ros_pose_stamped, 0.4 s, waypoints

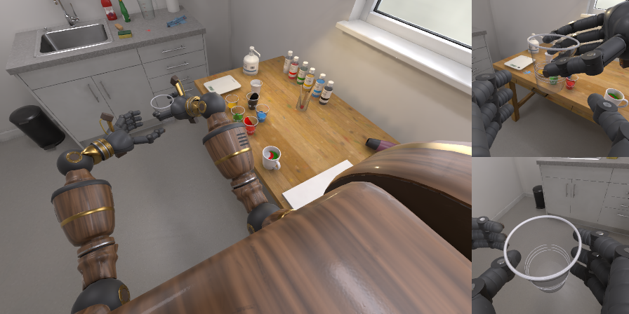R 739 -89 381, 79 43 -43, 47 -88 -3, 59, tips 0 -45 145, 23 35 147, 0 32 146, -23 30 146. L 701 -10 364, 49 -85 -21, -87 -50 0, 89, tips 0 55 145, 23 -53 147, 0 -53 147, -23 -53 147. Camera 117 -35 850, 54 -28 -79, -47 -89 0
right_pose: {position: {x: 0.7393, y: -0.0887, z: 0.3813}, orientation: {x: -0.821, y: -0.196, z: -0.517, w: 0.141}}
right_gripper: {position: 0.0593}
right_thumb: {thumb_x: 0.0000, thumb_y: -0.0447, thumb_z: 0.1453}
right_index: {index_x: 0.0230, index_y: 0.0347, index_z: 0.1468}
right_middle: {middle_x: 0.0000, middle_y: 0.0323, middle_z: 0.1464}
right_ring: {ring_x: -0.0230, ring_y: 0.0300, ring_z: 0.1463}
left_pose: {position: {x: 0.7011, y: -0.0096, z: 0.3641}, orientation: {x: 0.673, y: -0.389, z: 0.545, w: 0.315}}
left_gripper: {position: 0.0894}
left_thumb: {thumb_x: 0.0000, thumb_y: 0.0545, thumb_z: 0.1454}
left_index: {index_x: 0.0230, index_y: -0.0526, index_z: 0.1469}
left_middle: {middle_x: 0.0000, middle_y: -0.0526, middle_z: 0.1469}
left_ring: {ring_x: -0.0230, ring_y: -0.0526, ring_z: 0.1469}

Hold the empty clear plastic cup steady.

right_pose: {position: {x: 0.7397, y: -0.0887, z: 0.3811}, orientation: {x: -0.821, y: -0.197, z: -0.517, w: 0.140}}
right_gripper: {position: 0.0444}
right_thumb: {thumb_x: 0.0000, thumb_y: -0.0407, thumb_z: 0.1452}
right_index: {index_x: 0.0230, index_y: 0.0335, index_z: 0.1467}
right_middle: {middle_x: 0.0000, middle_y: 0.0291, middle_z: 0.1458}
right_ring: {ring_x: -0.0230, ring_y: 0.0270, ring_z: 0.1458}
left_pose: {position: {x: 0.7105, y: -0.0243, z: 0.3602}, orientation: {x: 0.673, y: -0.389, z: 0.545, w: 0.315}}
left_gripper: {position: 0.0796}
left_thumb: {thumb_x: 0.0000, thumb_y: 0.0485, thumb_z: 0.1454}
left_index: {index_x: 0.0230, index_y: -0.0491, index_z: 0.1469}
left_middle: {middle_x: 0.0000, middle_y: -0.0491, middle_z: 0.1469}
left_ring: {ring_x: -0.0230, ring_y: -0.0491, ring_z: 0.1469}
